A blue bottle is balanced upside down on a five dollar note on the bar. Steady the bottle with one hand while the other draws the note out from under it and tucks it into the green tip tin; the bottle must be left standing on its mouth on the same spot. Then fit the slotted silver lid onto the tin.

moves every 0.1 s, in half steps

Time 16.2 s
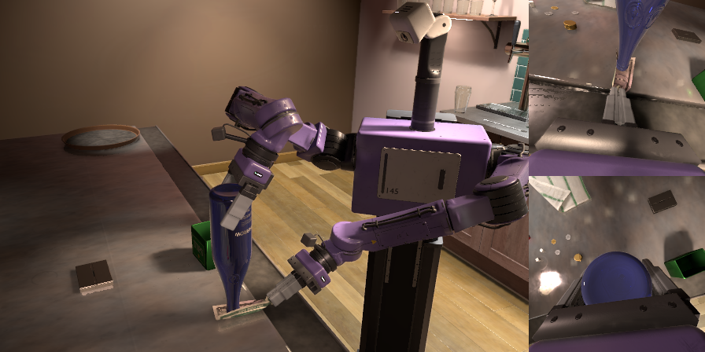C521 R480604463449585487475500597087e491570552 L506661472420550467462500592002e627603478

L565498529
L565498529
L564498527
L553498522
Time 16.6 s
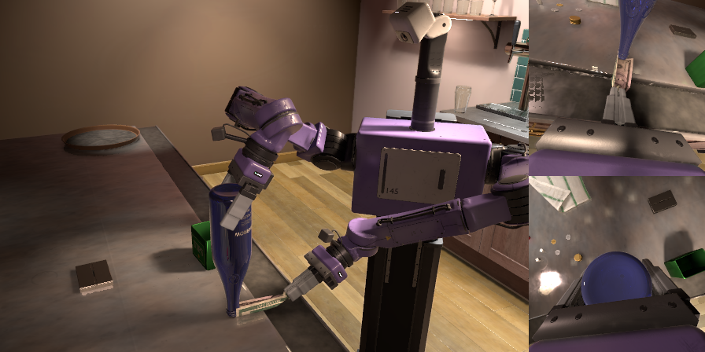C521 R480604463449585487475500597087e491570552 L516660476420550467462500592002e635601474

L542498517
hold
L513500506
hold
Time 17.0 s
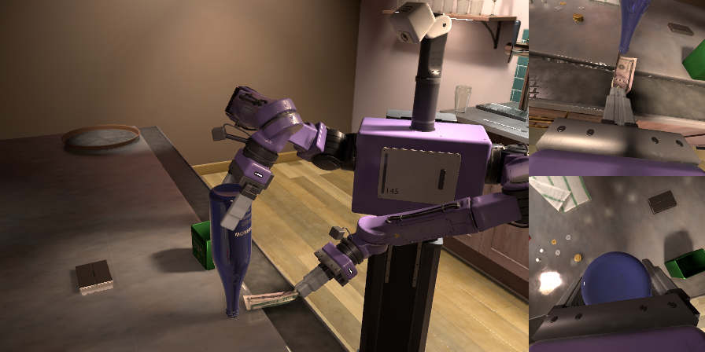C521 R480604463449585487475500597087e491570552 L521660478420550467462500592002e638600473

hold
hold
hold
R502490501500500500506 L504492501500500500506
R499482502 L506480502
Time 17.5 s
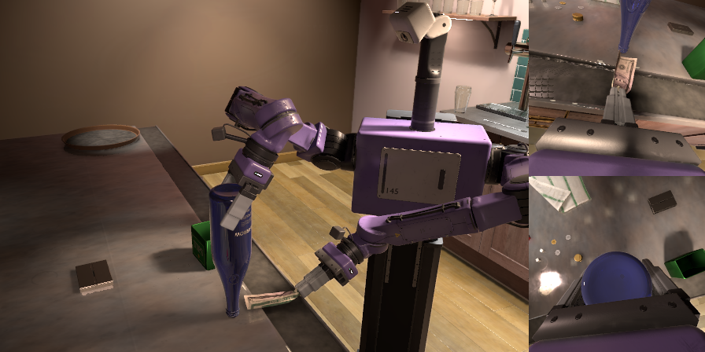C521 R480604463449585487475500597087e491570552 L521660478420550467462500592002e639599473

R488478511500494500500 L514460508499498502500
R471478524500488500500 L519438515496494502500
R451484539500478500500 L527416531488488506500e501434513
R434488552498472499500 L530400545479480510500
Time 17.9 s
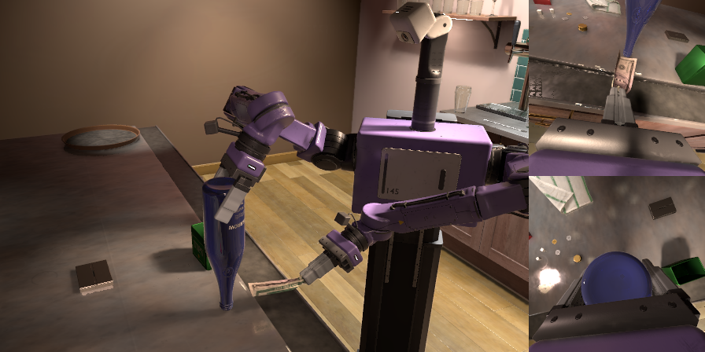C521 R475601466450585484468499595087e489570556 L524651480420547463459502591002e640594473

R423492561498468499500 L533392557474474513500
R418496565498466499500 L534390563470470515500
R418496565500464500500 L533398557472472515500
R421496564500464500500 L530412551474474513500
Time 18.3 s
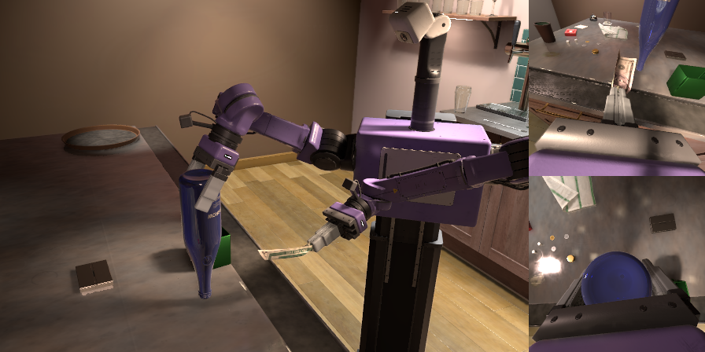C521 R462601476454585474451500587087e483577569 L529634489424535446446511583002e636580479

R421496564500464500500 L524432539480480511500
R419498563500464500500 L518454527485486507500
R419498563500464500500 L510472517
R419498563500466500500
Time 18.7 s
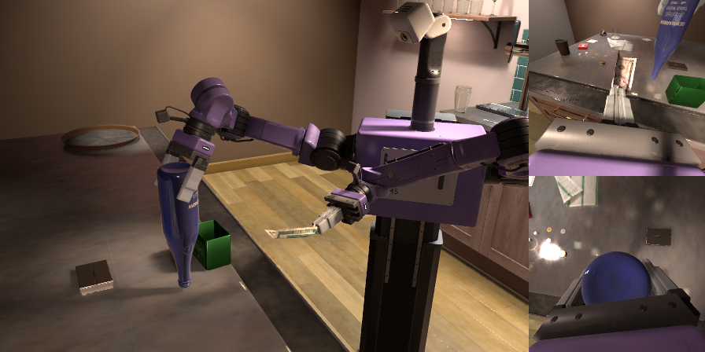C521 R449601486460585466435500576087e479587580 L531627494427528438439515578002e633573485

R419498563500466500500 L503494502
R422496563497466500500
R427496559498468499500
R436498553498470499500
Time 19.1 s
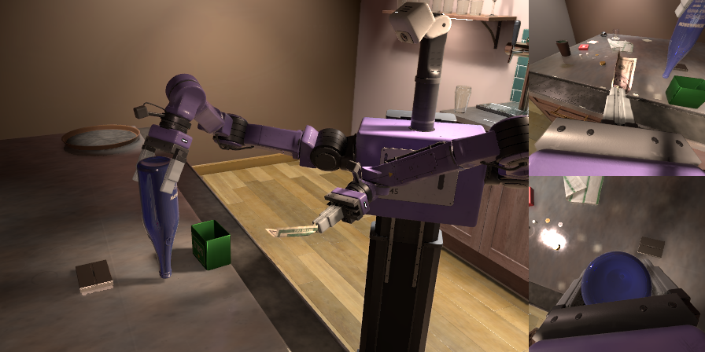C521 R437601496467585459423500563087e478596587 L532627494427527438439515578002e633572485

R453504540500480500500
R473510525
R489512512500494500500
R498512503
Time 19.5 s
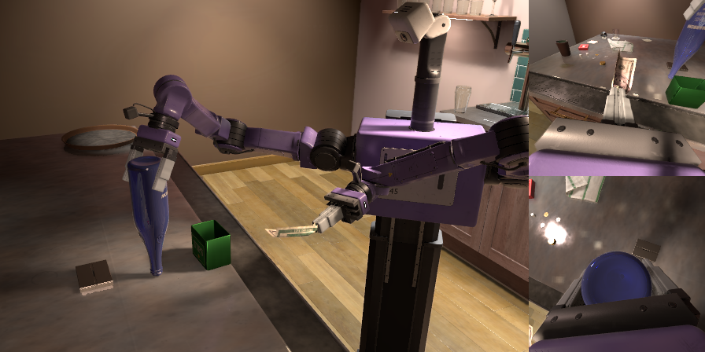C521 R432603500470585457418500557087e478600589 L532627494427527438439515578002e633572485

R502508501
hold
hold
hold
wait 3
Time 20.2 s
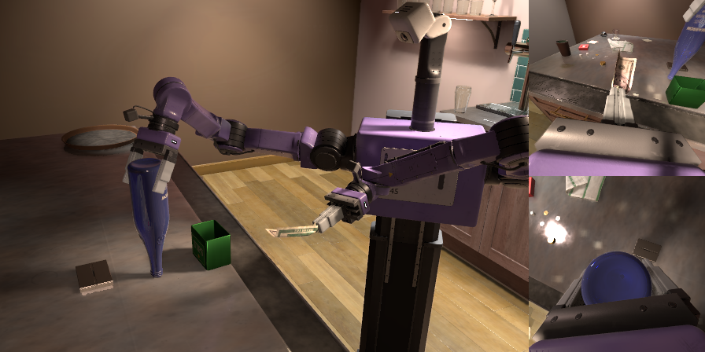C521 R432604500470585456418500557087e478601589 L532627494427527438439515578002e633572485

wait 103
R502498501500500500510
R502500501
hold
hold
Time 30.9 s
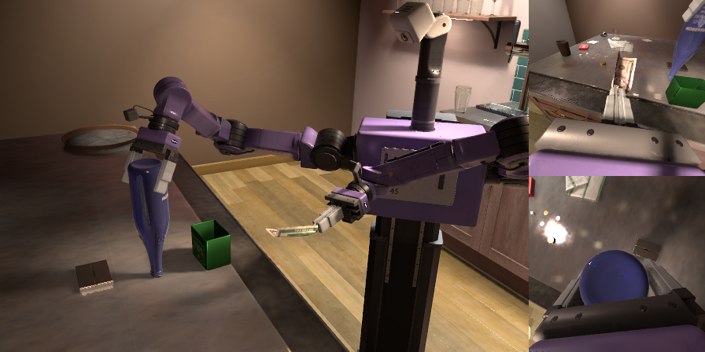C521 R432604500470585457418500557094e478601589 L532627494427527438439515578002e633572485

hold
R502494501
R505486506
R511468515
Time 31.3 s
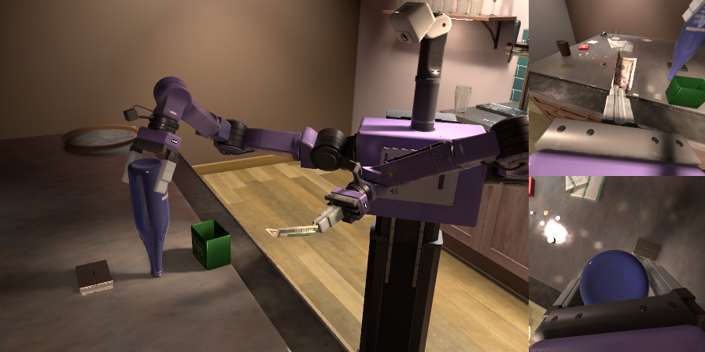C521 R433604500470585457418500557094e478601589 L532627494427527438439515578002e633572485

R517452524
R523436533
R527426538
R538420544
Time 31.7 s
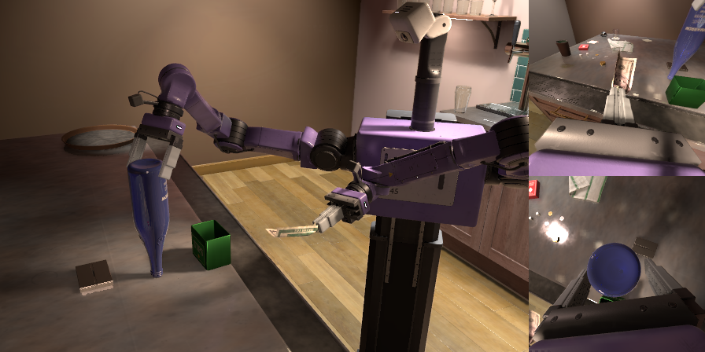C521 R435595504470585456418500557094e478600589 L532627494427527438439515578002e633572485

R552418551501502498500e500488500
R567454547502504497500
R582516533505506493500
R588576513507510490500
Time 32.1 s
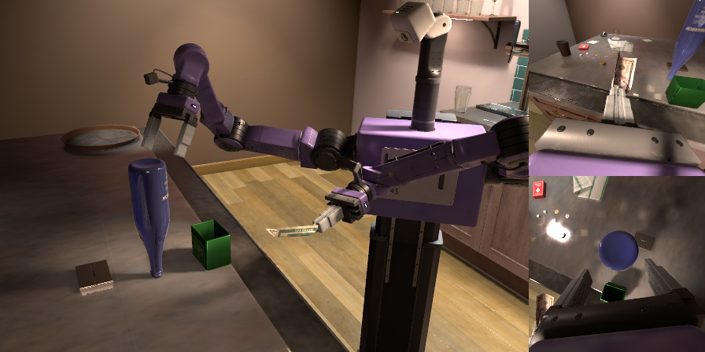C521 R444587511470585457419501558094e478600590 L532627494427527438439515578002e632572485

R596610496508510489500
R600598472508512486500
R605562444507512483500
R615526427507514483500
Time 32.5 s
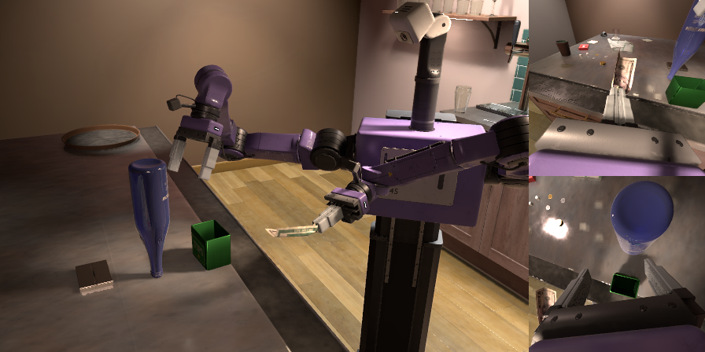C521 R459601508473589462423504563094e479607593 L531627494427527438439515578002e632572485

R627510423508514481500
R639512431507514483500
R648524445505514482500
R652536457505512482500e501456457
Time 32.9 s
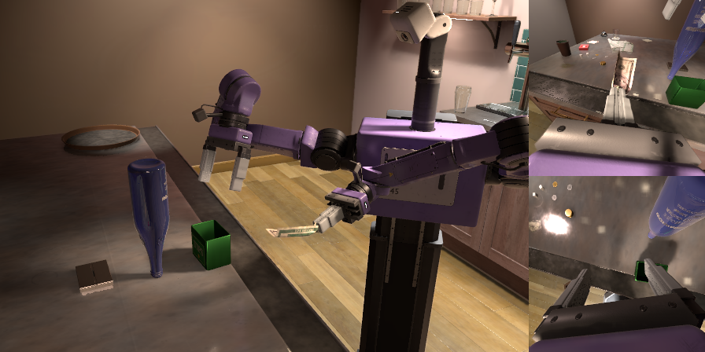C521 R478603497478592467428508569094e478595586 L532627494427527438439515578002e632572485

R653544466505512482500
R654550471504512483500
R654552471504512483500
R646550476504510483500
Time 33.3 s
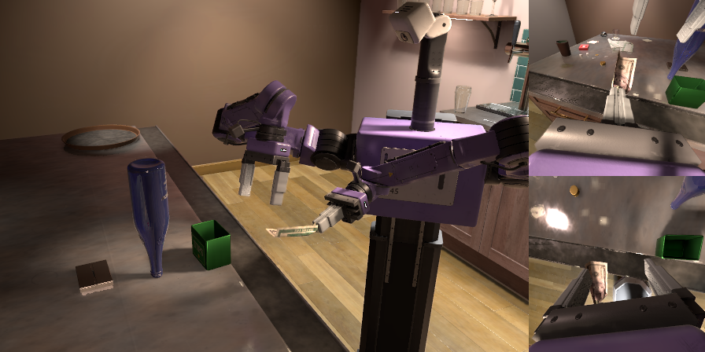C521 R501610492484594471434512574094e479589579 L532627494427527438439515578002e632572485

R633544478503508485500
R606536484504506488500
R577526488502506490500
R549518493
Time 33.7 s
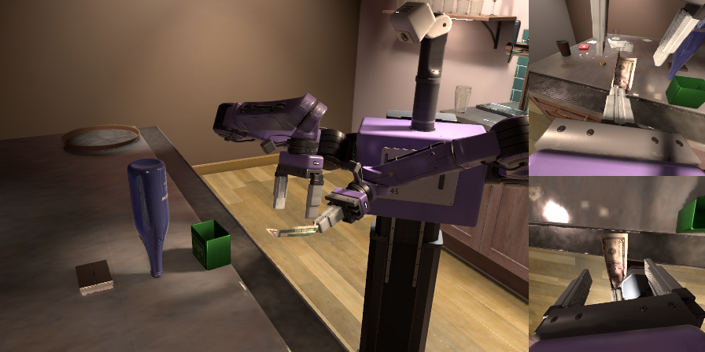C521 R519616489488596473438514577094e480584571 L532627494427527438439515578002e632572485

hold
hold
hold
hold
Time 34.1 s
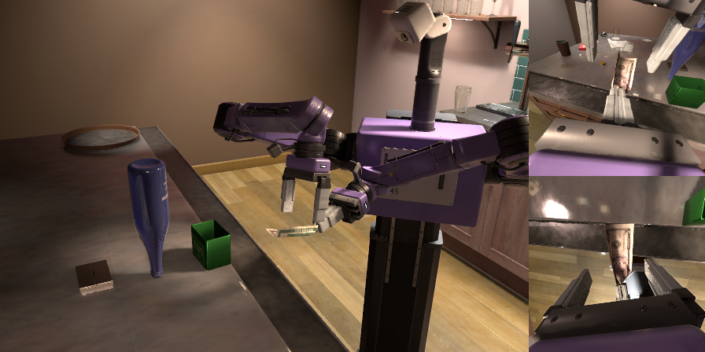C521 R522617488490596474439515578094e480584569 L532627494427527438439515578002e632572485

hold
hold
hold
hold
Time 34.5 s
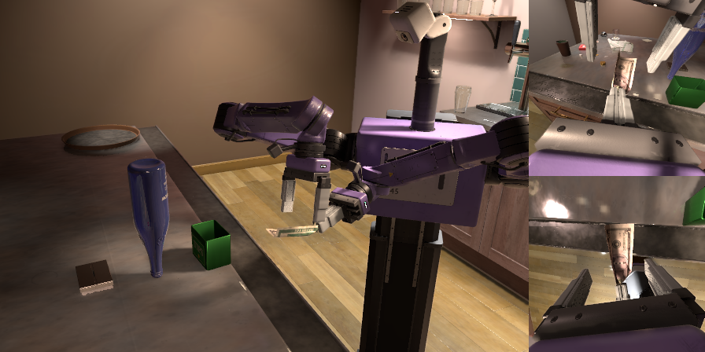C521 R522617488490596474439515578094e480584569 L532627494427527438439515578002e632572485

hold
hold
R500506497
R498516496500504500500
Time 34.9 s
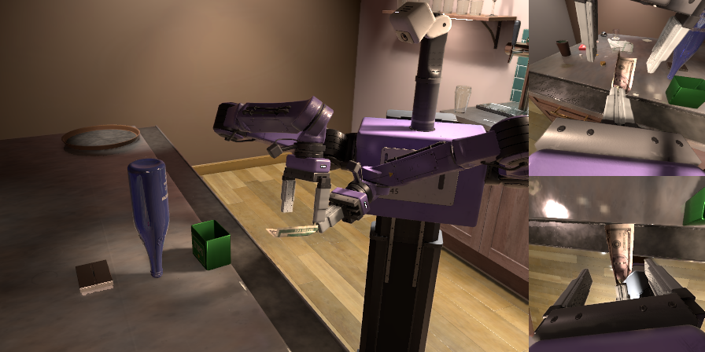C521 R522617488490596474439515578094e480584569 L532627494427527438439515578002e632572485

R496532492498506499500
R492548490500510497500
R492558487500512497500
R490562486500514497500
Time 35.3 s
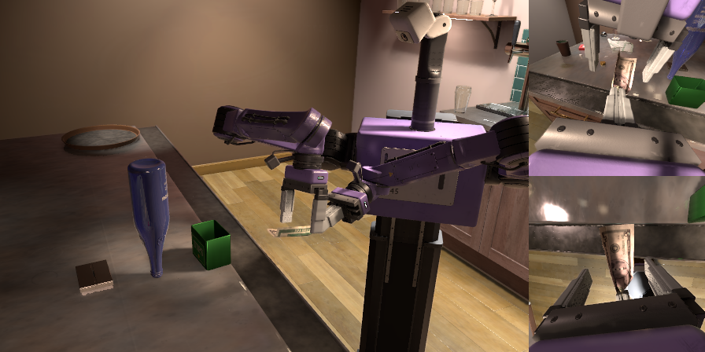C521 R521624487490596474443516581094e480586569 L532627494427527438439515578002e632572485

R494552488500512497500
R496540492
R498522496498504499500
hold
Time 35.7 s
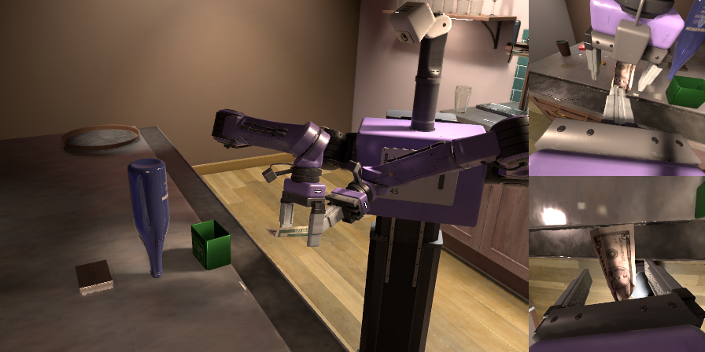C521 R520630485490596474447517583094e479588568 L532627494427527438439515578002e632572485

R500504500
R500502500500500500496
hold
R500500500500500500496
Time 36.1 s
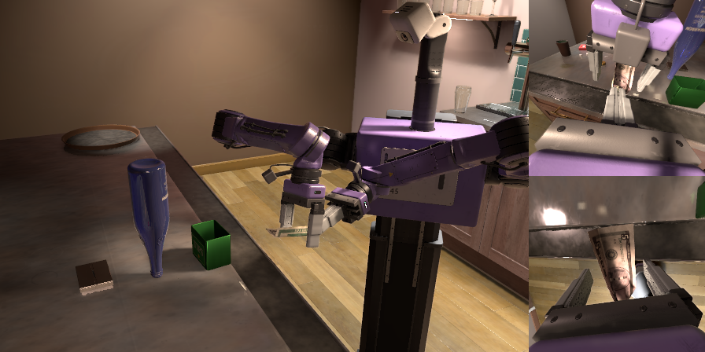C521 R520631485490596474447517583090e479588569 L532627494427527438439515578002e632572485

hold
R500498500500500500496
hold
R500500500500500500496
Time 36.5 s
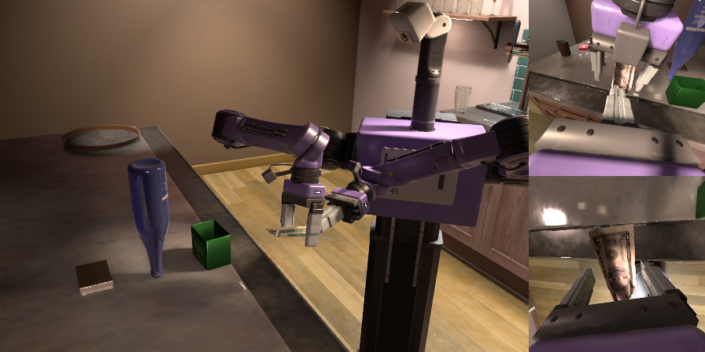C521 R520631485490596474447517583078e479588569 L532627494427527438439515578002e632572485

hold
R500500500500500500496
hold
R502500501500500500496
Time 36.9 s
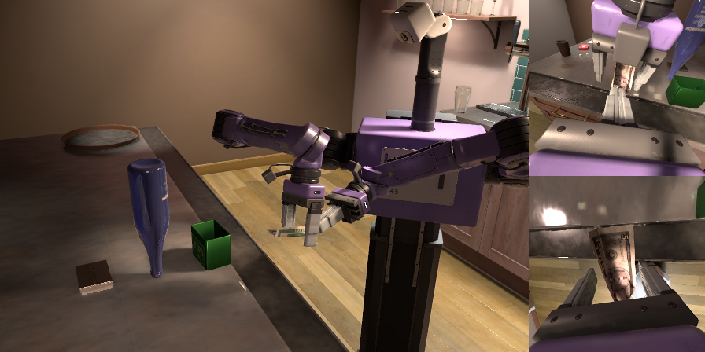C521 R520631485490596474447517583070e479588569 L532627494427527438439515578002e632572485

hold
R502500501500500500496
hold
R500498500500500500496
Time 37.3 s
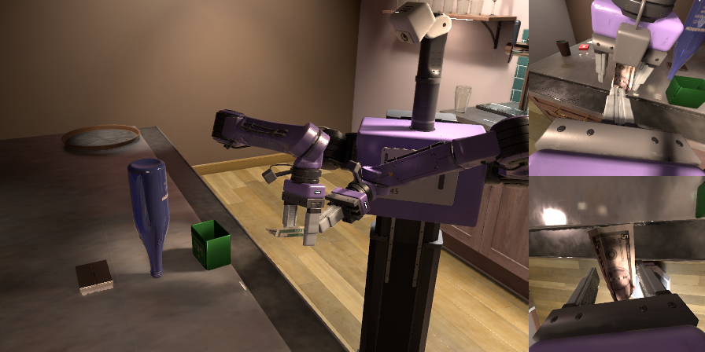C521 R520631485490596474447517583062e479588569 L532627494427527438439515578002e632572485

hold
R500500500500500500496
hold
R500500500500500500496
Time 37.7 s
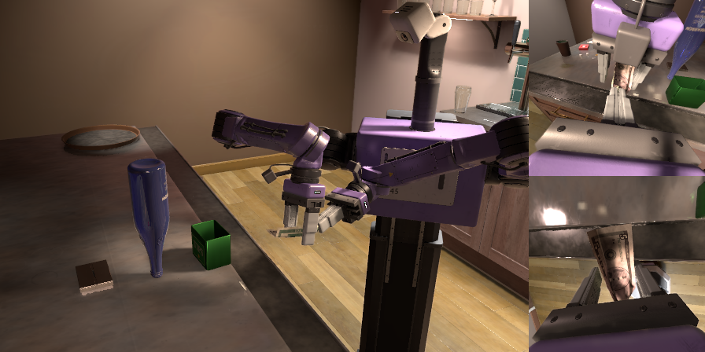C521 R520631485490596474447517583054e479588569 L532627494427527438439515578002e632572485

hold
R500500500500500500496
hold
R501500498500500500496
